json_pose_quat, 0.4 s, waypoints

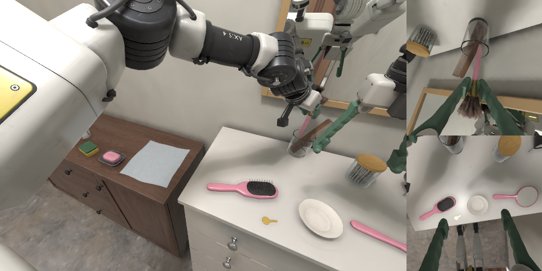R 570 -158 233, 0 0 -100, 0 -100 0, 124. L 826 -103 191, 64 -46 -61, 58 81 -1, 17. Camera 204 35 484, 72 32 -61, 41 -91 0
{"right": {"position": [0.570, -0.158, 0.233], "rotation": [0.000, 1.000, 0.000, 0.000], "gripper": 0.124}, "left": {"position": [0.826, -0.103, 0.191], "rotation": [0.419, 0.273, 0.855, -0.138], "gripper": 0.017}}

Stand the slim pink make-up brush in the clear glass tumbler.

{"left": {"position": [0.827, -0.099, 0.144], "rotation": [0.405, 0.276, 0.861, -0.135], "gripper": 0.000}}
